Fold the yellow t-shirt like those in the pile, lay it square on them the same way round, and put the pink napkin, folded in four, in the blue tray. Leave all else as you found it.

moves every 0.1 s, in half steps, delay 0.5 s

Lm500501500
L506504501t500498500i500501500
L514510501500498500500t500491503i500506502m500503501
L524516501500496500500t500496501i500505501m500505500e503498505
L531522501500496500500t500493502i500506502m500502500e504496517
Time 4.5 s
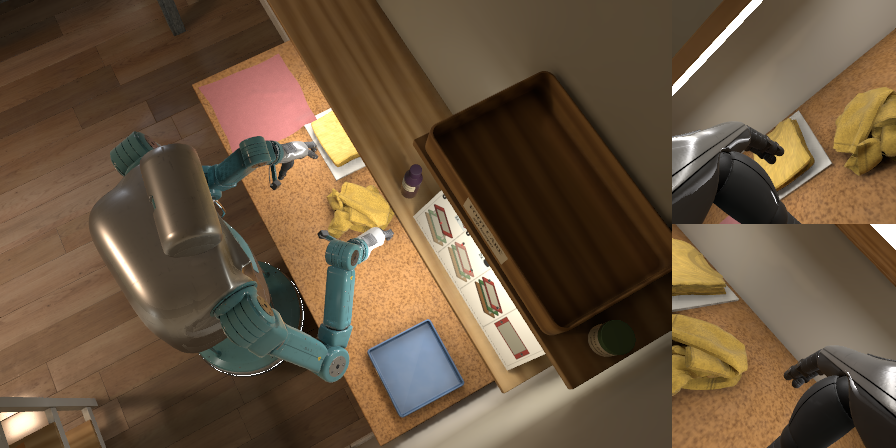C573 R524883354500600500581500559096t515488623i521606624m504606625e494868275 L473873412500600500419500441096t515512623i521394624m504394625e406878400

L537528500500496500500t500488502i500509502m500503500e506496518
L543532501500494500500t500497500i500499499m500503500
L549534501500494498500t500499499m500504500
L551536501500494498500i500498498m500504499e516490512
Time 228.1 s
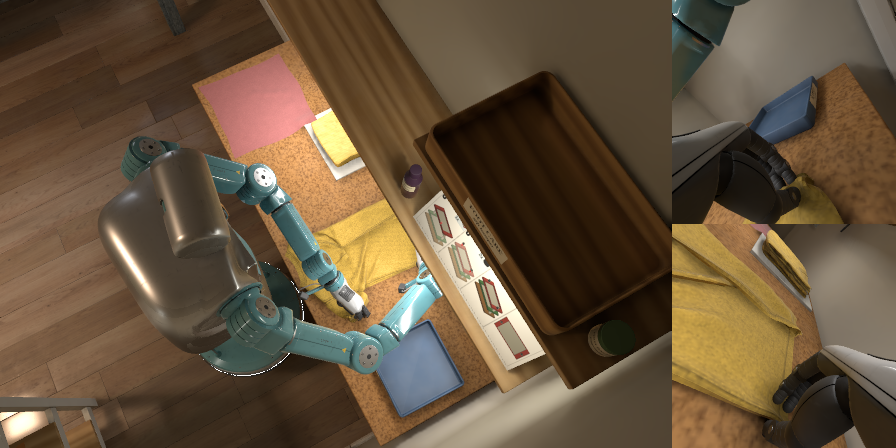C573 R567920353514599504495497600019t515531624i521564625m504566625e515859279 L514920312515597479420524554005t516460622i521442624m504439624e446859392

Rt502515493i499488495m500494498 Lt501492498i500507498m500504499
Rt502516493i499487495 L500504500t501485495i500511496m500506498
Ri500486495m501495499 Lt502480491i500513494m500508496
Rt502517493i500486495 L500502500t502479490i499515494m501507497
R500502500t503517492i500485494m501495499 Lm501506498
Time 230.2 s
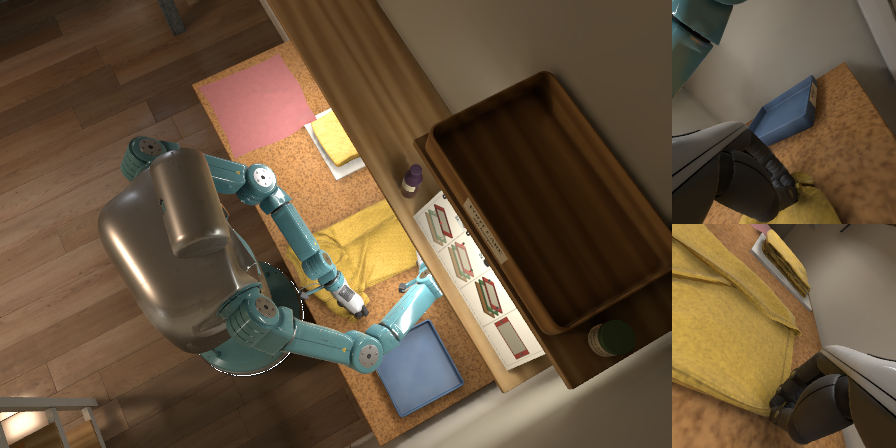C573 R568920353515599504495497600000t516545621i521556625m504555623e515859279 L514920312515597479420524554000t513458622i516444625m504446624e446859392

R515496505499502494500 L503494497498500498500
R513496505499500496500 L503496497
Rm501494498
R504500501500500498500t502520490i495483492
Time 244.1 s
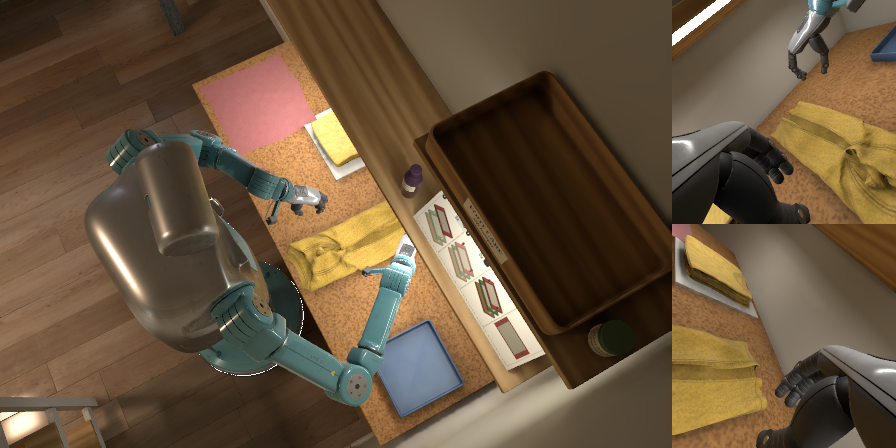C573 R552894353515598512537483591039t515520625i521574625m504574626e507844260 L481884381502600491403500477036t515478625i521428626m504428625e405867422

R408516471496496509500 L487524485502516500500
R408516469496498509500t500498500m500502500 L485524482502516498500i500499500m500498500
R414516473494498509500 L484528482502516500500t500501500
R421516476494498507500i500501500 L484528482502518500500t500501500i500498500m500499500
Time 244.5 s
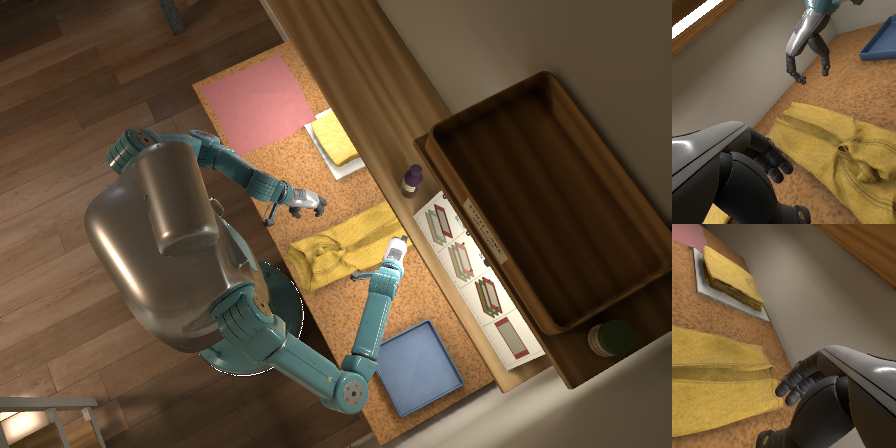C573 R541895350511599511536486592042t515519625i521575625m504576626e504843254 L480886379501600492402500483038t515480625i521427626m504427625e404867423

R429516480497498505500 L484530482502518500500t500501500
R436518484497500503500m500501500 L485530482504516499500t500502500m500499500
R440518485495500503500 L485530482504516499500
R442518485t500499500i500501500 L485530482502516500500t500502500i500499500m500498500
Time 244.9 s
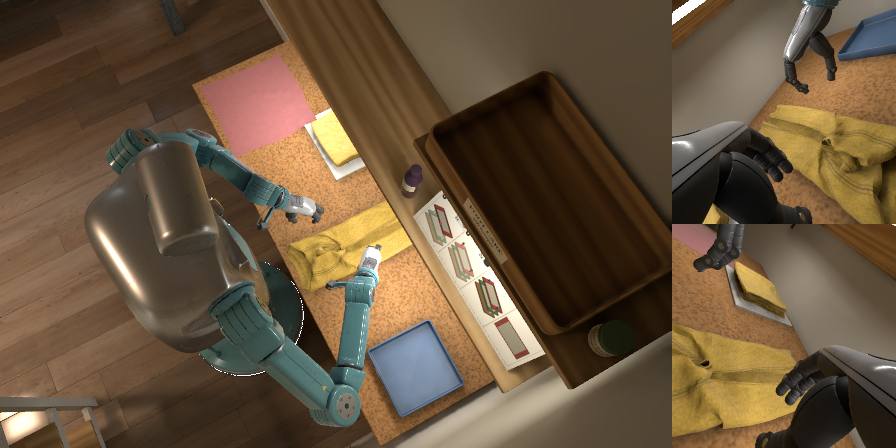C573 R522898343505600507535491593045t515517625i521577625m504577626e499842246 L477891376500600494400500494042t515481625i521425626m504425625e401867424

R441518487498500502500 L484532482502516500500m500499500
R443518487498500502500 L485532482502514500500i500498500m500499500
R447518488496500501500 L487530485502512498500t500501500m500499500
R453520490t500499500m500501500 L489530487502512498500t500502500
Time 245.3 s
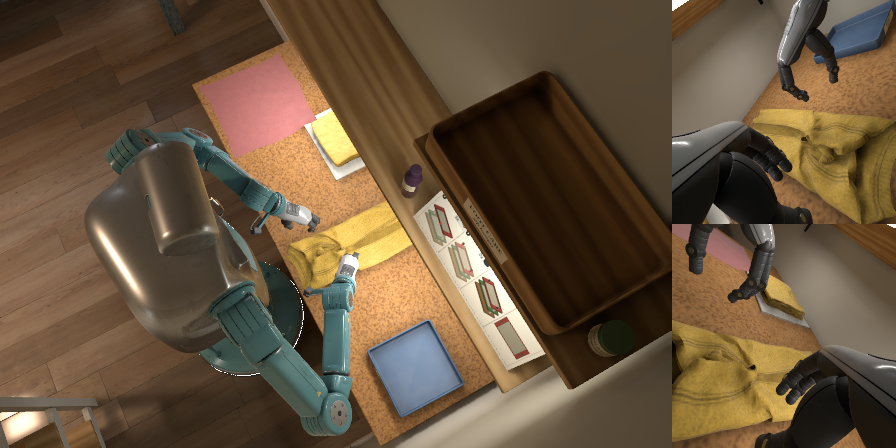C573 R506902339501600504534495594047t515516625i521578625m504578626e494842242 L474897372500600496400500506044t515482625i521423626m504424625e397868424

R461520493498500502500 L490530488502510500500m500499500
R471520493 L492526490502506500500t500501500
R482512496 L495516493500504498500
hold
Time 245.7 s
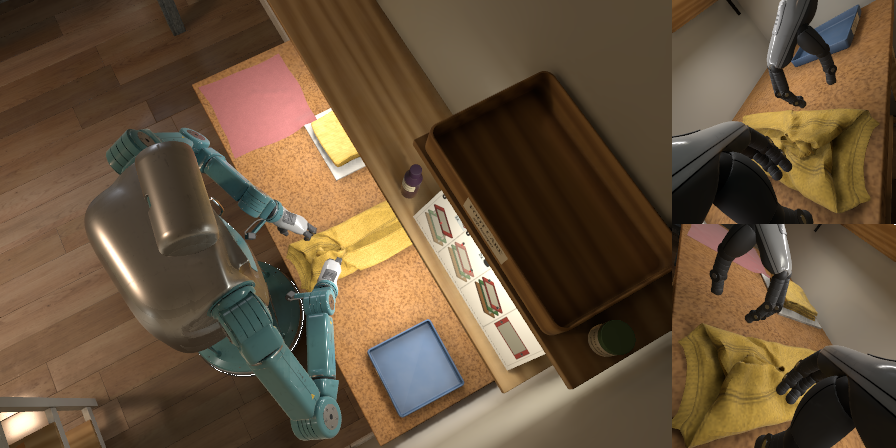C573 R494906336500600502534498594048t515515625i522578625m504579626e488845240 L470904369499600498402500518047t515484625i521422626m504422625e395869424

L500500500500500500500
hold
hold
R498512500 L500508500
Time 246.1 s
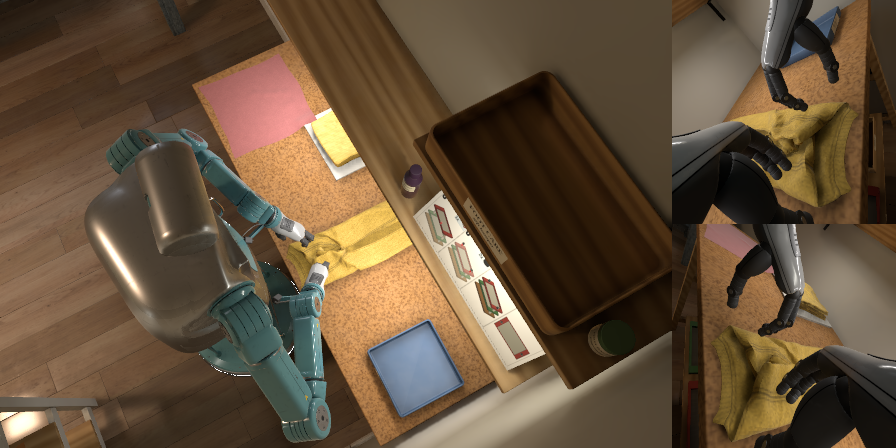C573 R486910334500600500535500594049t515515625i522578625m504579626e483848239 L468910366500600500403500524049t515486625i521421626m504421626e393869423

R494522499502500498500 L500520498498500498500
R490530498505500497500 L499530496499500496500
R490534498507500497500 L499534496499500494500
R490532498 L499532496499500494500
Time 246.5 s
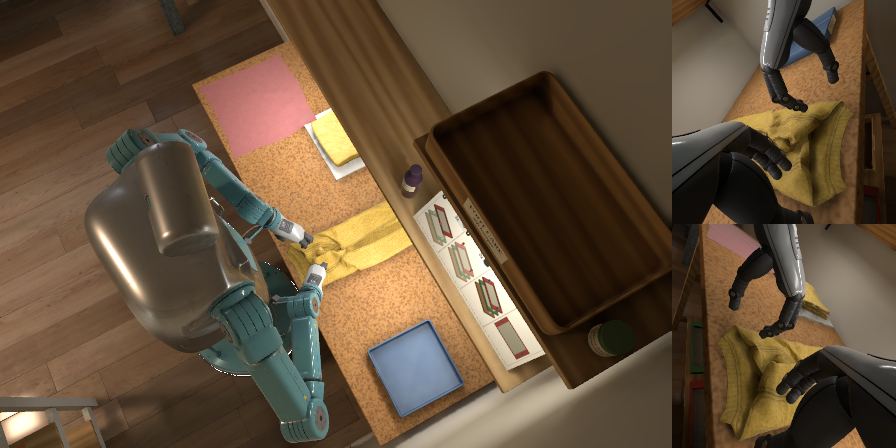C573 R485910334500600500535500594050t515514625i522578625m504579626e482849239 L468911366500600500403500525049t515486625i521421626m504421626e393869423

R492526498504500499500 L499524496499500496500
R496514499 L498514498498500498500
hold
hold
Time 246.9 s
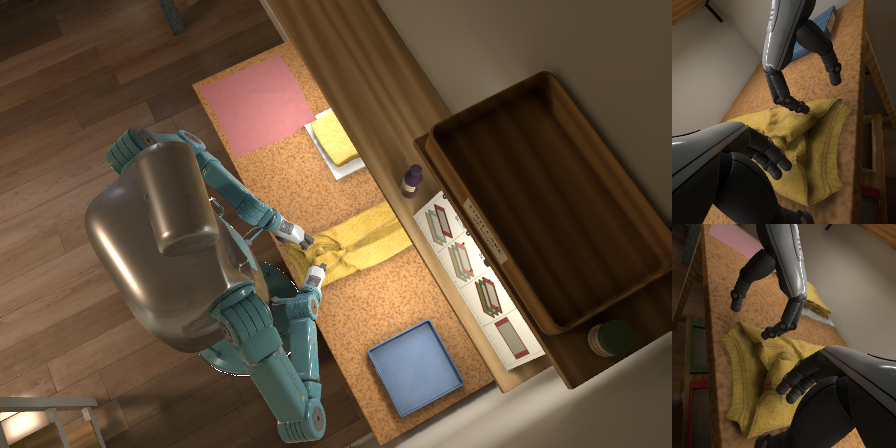C573 R484914333501600502534498594050t515514625i522579625m504579626e479850239 L468914365502600500403502525049t515486625i521421626m504421626e391870423

hold
Rt500503500i500499500m500499500 Lt500498500i500502500m500501500
Rt501508499i499495499m500497499 Lt500493499i500505499m500503499
Rt500503500i500498500m500499500 Lt500497500i500502500m500501500
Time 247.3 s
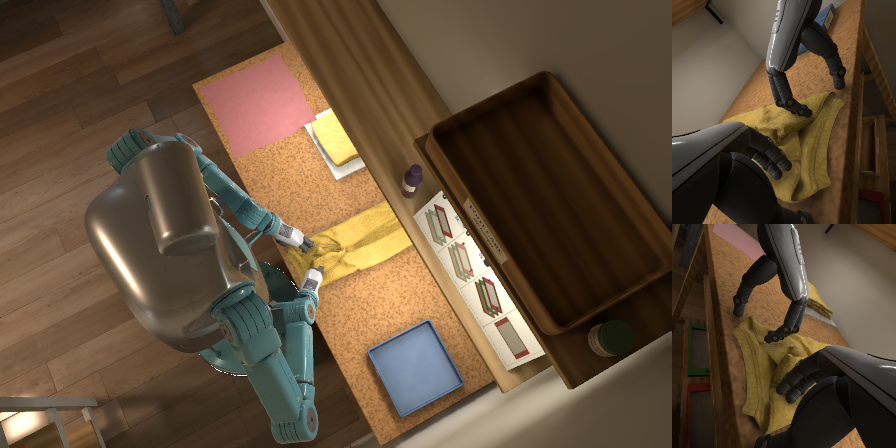C573 R482920333502600505534495594050t515514625i522579625m504580626e476851238 L468919364505600499403505525049t515486625i521421626m504421625e389871421

Rt500507499i500495499m500496499 Lt500493499i500505499m500503499
Rt500501500i500498500m500496500 Lt500499500i500502500m500504500
Rt500507499i500496500m500497500 Lt500494500i500504500m500502500
Rt501514497i500491499m500496499 L502500500t500501501i500500501
R500502500t501516497i500490499m500495499 Lt500498500i500502500m500501500
Rt501517495i499488497m500493498 Lt501491499i500507499m500504500
Rt501510498i499492498m500494499 L500502500t500499500i500502500
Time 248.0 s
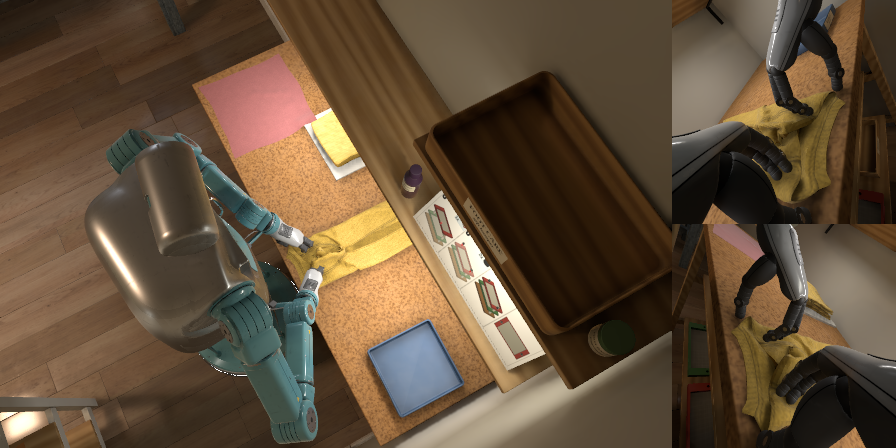C573 R482919333502600505534495594042t515519624i521576625m504578625e476851238 L468920365505600499403505525042t515481624i521424625m504422625e389871421

Rt500502500i500497500m500496500 Lt500496499i500503500m500501500
Rt499495503i500502502m500499501 Lt500492498i500506499m500503499
Rt499494503 Lt501489497i499508498m500503499
R502500502t499493502i500503501 Lt501484496i499511497m500506499
